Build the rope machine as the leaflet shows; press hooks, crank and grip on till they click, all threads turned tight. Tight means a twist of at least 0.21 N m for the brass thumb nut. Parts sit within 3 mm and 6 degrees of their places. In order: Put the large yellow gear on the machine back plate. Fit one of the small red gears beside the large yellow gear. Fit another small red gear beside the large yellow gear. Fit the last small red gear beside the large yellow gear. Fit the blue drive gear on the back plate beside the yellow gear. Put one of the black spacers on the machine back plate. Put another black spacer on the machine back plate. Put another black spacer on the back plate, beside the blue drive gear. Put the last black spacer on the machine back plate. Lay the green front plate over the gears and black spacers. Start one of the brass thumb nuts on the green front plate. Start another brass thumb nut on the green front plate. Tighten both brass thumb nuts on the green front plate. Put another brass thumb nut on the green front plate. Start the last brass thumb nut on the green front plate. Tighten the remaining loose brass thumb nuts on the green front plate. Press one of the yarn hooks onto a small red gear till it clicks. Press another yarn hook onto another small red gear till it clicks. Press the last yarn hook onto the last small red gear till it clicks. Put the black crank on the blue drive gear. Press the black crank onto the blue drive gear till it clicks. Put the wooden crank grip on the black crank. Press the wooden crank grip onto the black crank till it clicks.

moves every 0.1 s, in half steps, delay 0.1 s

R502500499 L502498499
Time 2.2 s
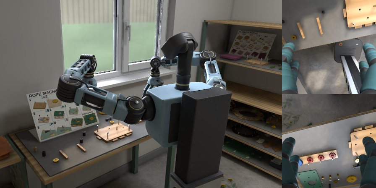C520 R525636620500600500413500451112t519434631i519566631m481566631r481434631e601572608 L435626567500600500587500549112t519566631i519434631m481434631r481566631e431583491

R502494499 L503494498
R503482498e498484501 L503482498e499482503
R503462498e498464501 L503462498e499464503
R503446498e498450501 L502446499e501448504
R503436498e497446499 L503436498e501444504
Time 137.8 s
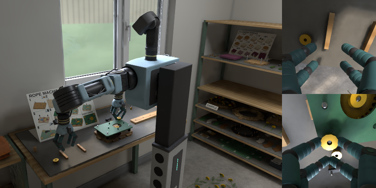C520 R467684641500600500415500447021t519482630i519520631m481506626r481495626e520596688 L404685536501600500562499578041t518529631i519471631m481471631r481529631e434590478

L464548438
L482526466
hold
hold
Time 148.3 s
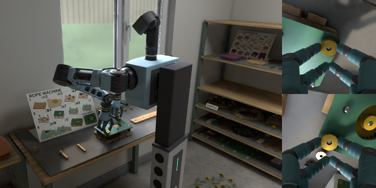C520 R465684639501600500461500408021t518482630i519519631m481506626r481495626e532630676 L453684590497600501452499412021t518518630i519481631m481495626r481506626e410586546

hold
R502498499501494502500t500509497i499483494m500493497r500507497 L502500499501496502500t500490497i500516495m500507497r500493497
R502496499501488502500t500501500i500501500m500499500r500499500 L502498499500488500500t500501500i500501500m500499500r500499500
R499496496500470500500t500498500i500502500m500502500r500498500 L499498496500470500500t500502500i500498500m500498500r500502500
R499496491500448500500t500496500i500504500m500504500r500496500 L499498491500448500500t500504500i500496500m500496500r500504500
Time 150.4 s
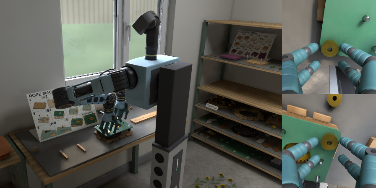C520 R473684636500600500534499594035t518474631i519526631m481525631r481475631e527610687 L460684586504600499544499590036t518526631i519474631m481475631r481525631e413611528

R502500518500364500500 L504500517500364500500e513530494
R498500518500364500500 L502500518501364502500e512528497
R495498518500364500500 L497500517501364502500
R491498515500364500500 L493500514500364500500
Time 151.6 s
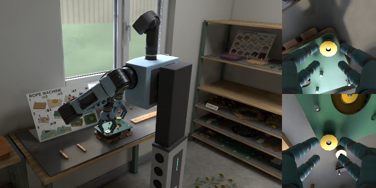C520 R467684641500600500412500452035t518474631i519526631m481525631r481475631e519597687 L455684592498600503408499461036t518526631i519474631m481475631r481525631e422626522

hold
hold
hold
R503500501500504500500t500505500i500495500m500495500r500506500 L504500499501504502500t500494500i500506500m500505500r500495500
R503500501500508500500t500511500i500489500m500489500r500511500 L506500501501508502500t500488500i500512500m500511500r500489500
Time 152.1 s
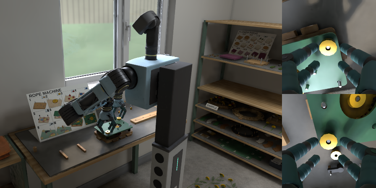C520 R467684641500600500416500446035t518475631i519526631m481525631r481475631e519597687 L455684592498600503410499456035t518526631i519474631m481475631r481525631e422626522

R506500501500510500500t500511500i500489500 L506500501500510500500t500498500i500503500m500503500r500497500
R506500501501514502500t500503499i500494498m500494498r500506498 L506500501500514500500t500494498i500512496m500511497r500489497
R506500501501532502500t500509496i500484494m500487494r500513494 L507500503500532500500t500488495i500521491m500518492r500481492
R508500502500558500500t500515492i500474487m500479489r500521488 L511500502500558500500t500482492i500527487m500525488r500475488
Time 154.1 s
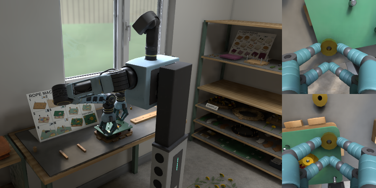C520 R471684633501600500592499539021t519481630i519519631m481506626r481495626e527617683 L458684584501600497596499528022t519519630i519481631m481494626r481505626e411603531

R481500500501646502500 L479498502498646501500
R482500505501646502500e502526484 L481498508498646501500
R482500509501646502500 L483498511498644501500
R484498513501646502500 L487498516500644500500
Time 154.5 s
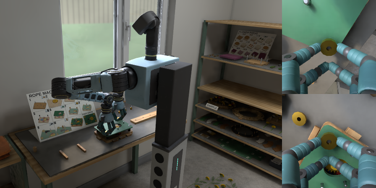C520 R467684633500600500588500452021t519481630i519519631m481506626r481495626e527622680 L454684585498600497582500443022t519518630i519481631m481494626r481505626e409596535

R489498517500646500500 L490498518500646500500e498456537
R493498519500644500500 L494498520500646500500
R499498520500644500500 L500498522500646500500
R502498521501638502500 L504498521500638500500
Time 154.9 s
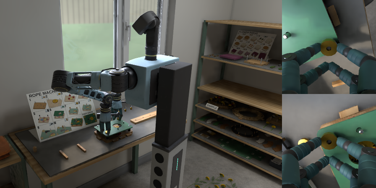C520 R465684637500600500518500402021t519481630i519519631m481506626r481495626e530627678 L452684588497600499507500400022t519519630i519481631m481494626r481505626e409589542

R504498514501600502500 L505498516500600500500
R504498507500556500500 L506498508500554500500
R504498502500522500500 L504498502500520500500
L503498501500506500500
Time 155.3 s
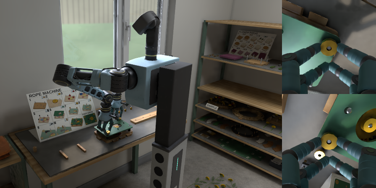C520 R465684639500600500463500407021t519481630i519519631m481506626r481495626e532630676 L453684590497600501454500411022t519519630i519481631m481494626r481505626e410585546

R502498499
hold
hold
R501498497500496500500t500509497i501485495m500493497r500507497 L502498499500496500500t500490497i500515495m500507497r500493497
R501498497500488500500t500501500i500501500m500499500r500499500 L502498499500488500500t500499500i500499500m500501500r500501500
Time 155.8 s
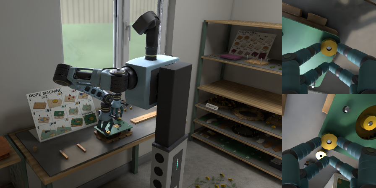C520 R465684639500600500462500407022t519481630i519519631m481506626r481495626e532630676 L453684591497600501452499412022t519519630i519481631m481494626r481505626e410585546

R501498494500470500500t500498500i500502500m500502500r500498500 L499498496500470500500t500502500i500498500m500498500r500502500
R501500490500448500500t500496500i500504500m500504500r500496500 L499498491500448500500t500504500i500496500m500496500r500504500
R502500484500416500500t500494500i500506500m500511502r500489502 L500500486500414500500t500505500i500494500m500489502r500511502
R505500482500388500500t500493500i500506500m500514503r500486503 L504500481500388500500t500506500i500494500m500486503r500514503
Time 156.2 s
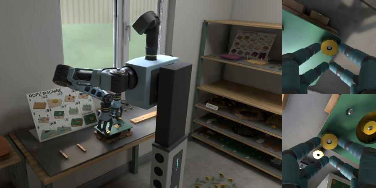C520 R465684638500600500483500401029t519478631i519523631m481509627r481491627e531628677 L453684590497600500472499404029t519523631i519478631m481491627r481509627e410588543

R507498481500372500500t500496500i500503500m500513503r500487503 L506500480500372500500t500504500i500497500m500487503r500513503
R511498481500366500500t500500501i500499500m500510502r500490502 L508500480501366502500t500500501m500490502r500509502
R513498484500364500500t500502500i500499500 L510500482501364502500t500498500i500501500m500494502r500506502
R517500486500364500500i500499500m500504501r500496501 L513500484500364500500e502532470
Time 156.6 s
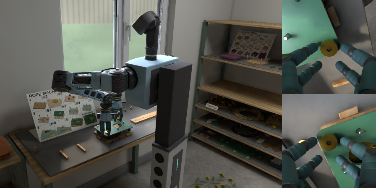C520 R466684635500600500557500418037t519473631i519526631m481522630r481477630e528624680 L453684586497600498547500412037t519527631i519474631m481478630r481522630e409594537

R518500491500364500500 L516500487500364500500m500498501e504534473
R519498492500364500500 L518500491500364500500e506532480
R519498497500364500500 L518500495501364502500r500501500
R520498501500364500500 L521498498501364502500
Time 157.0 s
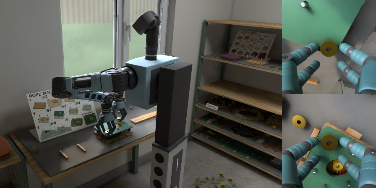C520 R469684633500600500599500487035t519475631i519526631m481525631r481475631e527619683 L456684584500600496597499476035t519525631i519474631m481475631r481525631e410600533

R519498504500364500500 L520498501500364500500
R520500508500364500500 L519500504502364499500
R517500511500364500500e499462517 L517500508502364499500
R514498514500364500500 L515500512501364502500
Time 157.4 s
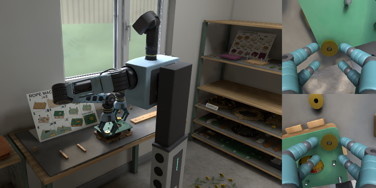C520 R472684634500600500576500565035t519475631i519526631m481525631r481475631e527613686 L459684585503600498583499556034t519525631i519474631m481475631r481525631e412607529

R509498518500364500500 L510500515501364502500
R507498517500364500500 L508500516500364500500
R502500518500364500500 L505500518500364500500e513532494
R498498518500364500500 L501500516500364500500e513530494
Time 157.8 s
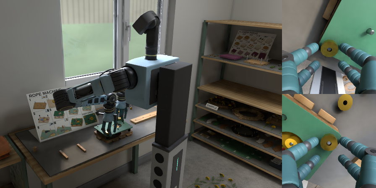C520 R474684637500600500503500600035t519475631i519526631m481525631r481475631e527607688 L461684588503600500514499599034t519525631i519474631m481475631r481525631e415614528

R495498518502364499500 L497500517501364502500e513528494
R491498515500364500500 L494498516501364502500
R489500512500364500500 L490498514500364500500
R485500510500364500500 L488500510502364499500
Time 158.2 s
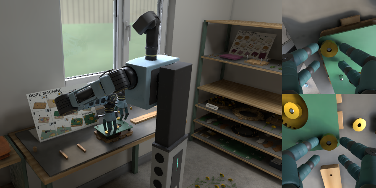C520 R473684640500600500428500569035t519475631i519526631m481525631r481475631e525602689 L460684591502600502436499577034t519525631i519474631m481475631r481525631e417619526

R484498505500364500500 L486500507502364499500
R481498503500364500500 L483500504501364502500
R480498499500364500500 L483500499501364502500e518524488
R482500498500372500500 L483500499501370502500
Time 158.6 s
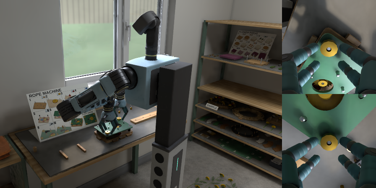C520 R469684642500600500400500493035t519475631i519526631m481525631r481475631e521598688 L457684592500600504400499504034t519525631i519474631m481475631r481525631e421624523

R489498498500410500500 L489500498500410500500
R496498498501454502500 L494500499500454500500
hold
R502500499
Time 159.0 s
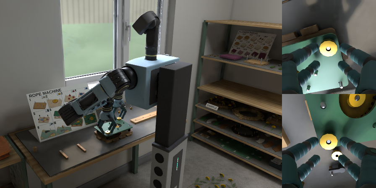C520 R467684641500600500416500446035t519475631i519526631m481525631r481475631e519597688 L455684592498600503411499455034t519525631i519474631m481475631r481525631e422626522

R500500500500500500500
hold
L502498499
Rt500505500i500494500m500495500r500505500 Lt500495500i500506500m500506500r500494500
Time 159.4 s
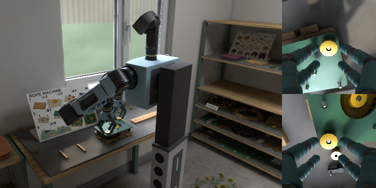C520 R467684642500600500416500446035t519475631i519526631m481525631r481475631e519597687 L455684592498600503411499455034t519525631i519474631m481475631r481525631e422626522

R503498498500504500500t500503500i500497500m500498500r500502500 L503498501500504500500t500497500i500503500m500503500r500497500
R504498499500508500500t500507498i500488497m500488497r500512497 L503498501500508500500t500493498i500512497m500512497r500488497
R504498499500510500500t500499500i500495500m500496500r500504500 L503498501500510500500t500496500i500505500m500505500r500495500
R504500499500514500500i500501501m500497501r500504501e496498498 L503498501500514500500t500501500i500499500r500496500
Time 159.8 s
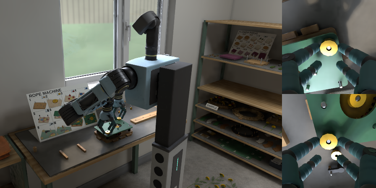C520 R467684641500600500414500448026t519479630i519521630m481519630r481481630e520597688 L455684593498600503409499458026t519521630i519479631m481482630r481519630e422626522

R506500501500532500500m500498502r500502502 L506498501500532500500i500499500m500502501r500498501
R511500502500558500500i500501500m500497501r500503501 L511500502500558500500t500498500i500504499m500501500r500499500
R517500503500592500500t500502500i500494499m500496499r500504499 L517500501500592500500t500490497i500516495m500512495r500488495
R521498503500620500500t500511497i500482494m500486494r500514494 L521500498500620500500t500483494i500526490m500522490r500478490
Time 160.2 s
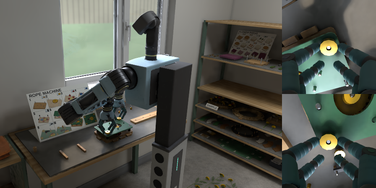C520 R468684642500600500404500471029t519477631i519522631m481516631r481484631e521598688 L456684593499600503402500481026t519521631i519479631m481484631r481516631e421625524

R524500496500636500500t500504500i500495500m500498500r500501500 L521500496500636500500t500482492i500529486m500524487r500476487e479470519
R524500493500644500500i500494498m500497499r500503499 L521498491500642500500i500528487m500516491r500484491e477466520
R523500487500644500500t500509497i500483493m500491496r500509496 L520498487500644500500t500481493i500529487m500516492r500484492e478464517
R519500485500646500500t500516494i500472487m500480489r500521489 L517498482500646500500t500482493i500529486
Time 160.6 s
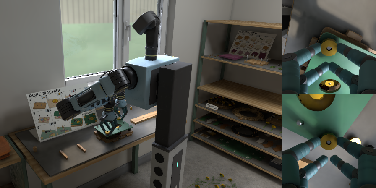C520 R472684641500600500413500550025t519479631i519520631m481510629r481490629e526602689 L460684592502600503419499559022t519519630i519481631m481495626r481506626e417619527

R516500480500646500500t500517493i500470486m500479488r500522488 L513498480500646500500
R512498478500646500500t500518493i500470486m500481490 L509498477500646500500
R508498476500644500500 L503498476500646500500
R502498474500644500500 L499500477500646500500e483460511
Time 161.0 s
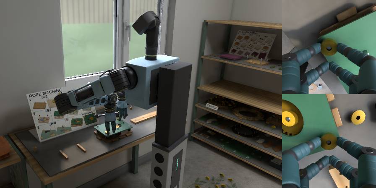C520 R474684638500600500484500599022t519480630i519519631m481505627r481495627e528608688 L461684589504600501495499600021t519519630i519481631m481495627r481505627e414614528

R496500476500646500500 L493500478500644500500e483458511
R492500477500646500500 L490498481500644500500e486460512
R487498480500646500500 L485498484500644500500e486458512
R485498484501644502500 L482498488500646500500
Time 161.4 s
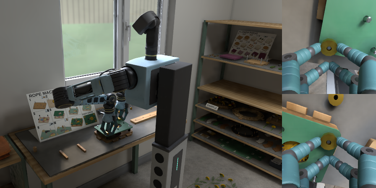C520 R473684634500600500567500574022t519481630i519519631m481505628r481495628e527614685 L460684585503600498574499567021t519519630i519481631m481495627r481505627e412606530

R481500489501644502500e493530483 L481498493500646500500
R478500493501646502500 L479498497500646500500
R477498498500646500500 L479498502500646500500
R479498504500646500500 L481498508500646500500
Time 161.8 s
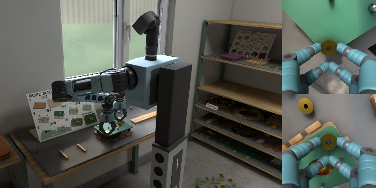C520 R470684633500600500600500495022t519480630i519519631m481505628r481495628e526620682 L456684584500600497599499484021t519519630i519481631m481495627r481505627e410599533

R481498508501644502500 L483498511500644500500e497458535
R484500513501644502500 L487498516501644502500
R488500518501646502500 L490498518501644502500
R492500520501646502500 L494498520500646500500
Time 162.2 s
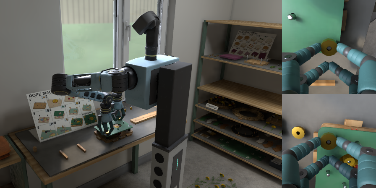C520 R466685635501600500559500419022t519480630i519518631m481505628r481495628e528625679 L453684586497600498550500413021t519519630i519481631m481495627r481505627e409592539

R497498521500646500500 L500498522498646501500
R500498522500638500500 L504498521498638501500
R503500515500600500500 L505498516500600500500
R503500508501556502500 L503498508500556500500
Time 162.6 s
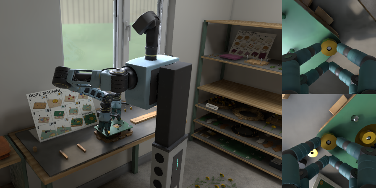C520 R465685638500600499477499403022t519480630i519518631m481505628r481495628e532630676 L453684590496600501467499406021t519519630i519481631m481495627r481505627e410586546

hold
hold
R502498499
hold
